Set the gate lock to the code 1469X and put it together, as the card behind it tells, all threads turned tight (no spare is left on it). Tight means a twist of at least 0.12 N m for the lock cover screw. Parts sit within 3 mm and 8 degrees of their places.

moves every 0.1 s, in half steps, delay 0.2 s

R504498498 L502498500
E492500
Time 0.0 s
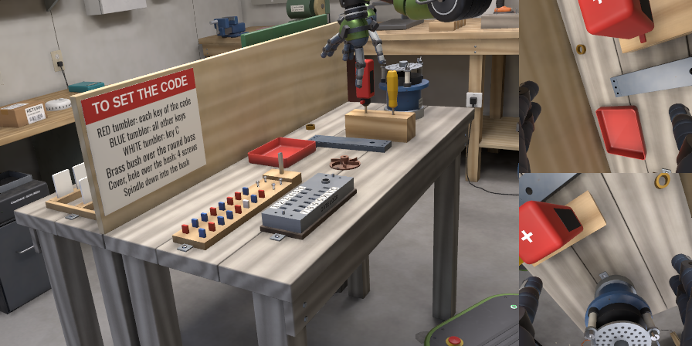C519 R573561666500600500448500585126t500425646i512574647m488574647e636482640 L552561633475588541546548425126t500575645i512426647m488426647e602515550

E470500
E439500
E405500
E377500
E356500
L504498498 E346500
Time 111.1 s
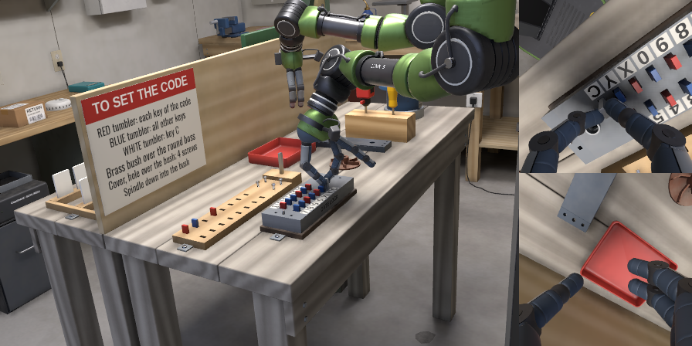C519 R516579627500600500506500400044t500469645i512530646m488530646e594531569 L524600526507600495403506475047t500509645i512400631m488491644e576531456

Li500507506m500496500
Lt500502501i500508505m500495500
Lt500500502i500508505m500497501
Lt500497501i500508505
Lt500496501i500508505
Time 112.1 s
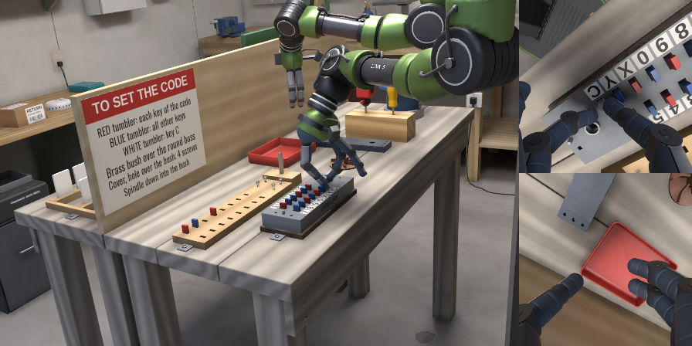C519 R516579627500600500506500400044t500469645i512530646m488530646e594531569 L524600525507600495403506475036t500507646i512421645m488486644e576531456

Lt500505499i500509503m500500501
R503500501 L502496499t500504499i500509503
R508504518500504500500 L501476497t500504499i500508503
R515510542500510500500 L500452496500498500500t500504501
R524522574499518503500 L494432478500492500500t500501501i500504501
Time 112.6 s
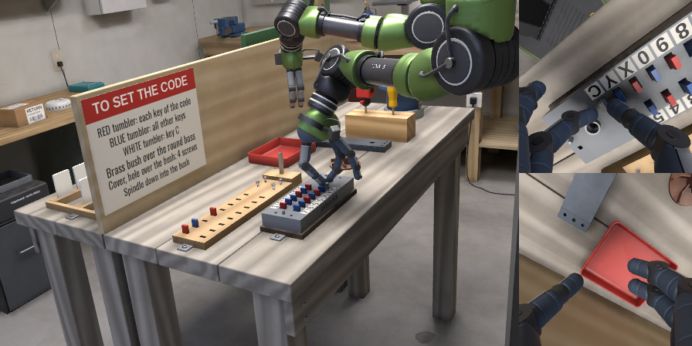C519 R517579628500600500505500400044t500469645i512530646m488530646e594531569 L524599525507600495403506475035t500512644i512435650m488486646e576531456

R535534602503526505500 L485424453499486503500t500499501i500502500m500500501
R542548623506534510500 L473426412500476504500
R548556636510538513500 L463430378501468506500t500498500i500501500
R552562641510538513500 L455430353502460508500i500502500
R556562639509534508500 L454426342500458509500
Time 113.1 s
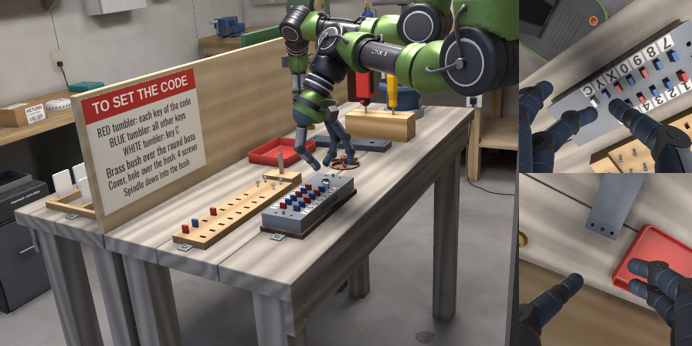C519 R522586646496600502489501401044t500469645i512530646m488530646e591530574 L520587515506600496406504465033t500511645i512438650m488485647e580531451

R550556640506530506500 L452422339500458509500i500502500
R535546639505524504500 L451422337499460507500i500502500
R517540624502518503500 L449422338498460505500i500502500
R504534601499512503500 L449424338500460504500i500502500
R498536565 L451428341499460503500i500502500
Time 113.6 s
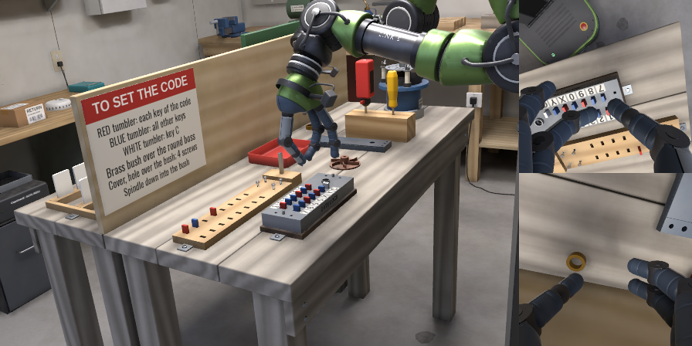C519 R531597673492600506470503405044t500469645i512530646m488530646e584527587 L510572485502600499419501441030t500511645i512442651m488485647e592529446

R498536533 L458434349499464503500i500502500
R500528512 L467446374499470503500i500502500
L478460400499478503500i500502500
L488476438499486503500i500502500
L495488466i500502500
